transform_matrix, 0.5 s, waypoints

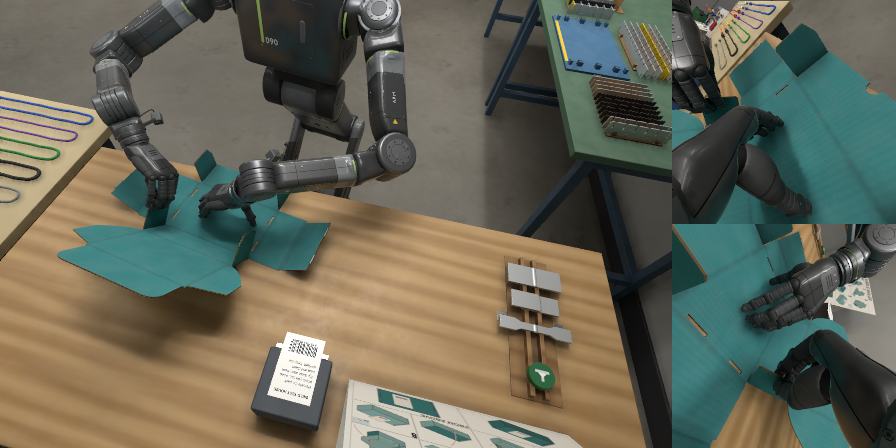R 532 -120 75, 53 0 -85, -1 100 -1, 0, tips 15 39 124, 21 52 125, 4 52 124, -13 52 122, -27 51 110. L 461 18 14, 1 -3 -100, 0 100 -3, 96, tips 15 13 122, 21 -106 124, 3 -110 125, -13 -107 122, -28 -103 103. Base. Camera 884 427 762, -55 -17 -82, -36 93 5
right matrix: -0.846 -0.009 0.533 0.532 -0.010 1.000 0.000 -0.120 -0.532 -0.005 -0.846 0.075; gripper: 0.000; thumb: 0.015 0.039 0.124; index: 0.021 0.052 0.125; middle: 0.004 0.052 0.124; ring: -0.013 0.052 0.122; little: -0.027 0.051 0.110
left matrix: -1.000 0.005 0.013 0.461 0.005 1.000 -0.027 0.018 -0.014 -0.027 -1.000 0.014; gripper: 0.096; thumb: 0.015 0.013 0.122; index: 0.021 -0.106 0.124; middle: 0.003 -0.110 0.125; ring: -0.013 -0.107 0.122; little: -0.028 -0.103 0.103
base: 0.000 0.000 0.000

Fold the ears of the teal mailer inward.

right matrix: -0.860 -0.006 0.511 0.493 -0.005 1.000 0.003 -0.119 -0.511 0.000 -0.860 0.050; thumb: 0.018 0.060 0.115; index: 0.020 0.044 0.121; middle: 0.005 0.047 0.122; ring: -0.012 0.047 0.120
left matrix: -1.000 0.004 0.003 0.459 0.004 1.000 -0.001 0.021 -0.003 -0.001 -1.000 0.002; gripper: 0.090; thumb: 0.014 0.008 0.123; index: 0.021 -0.106 0.125; middle: 0.003 -0.097 0.127; ring: -0.013 -0.106 0.121; little: -0.029 -0.104 0.102
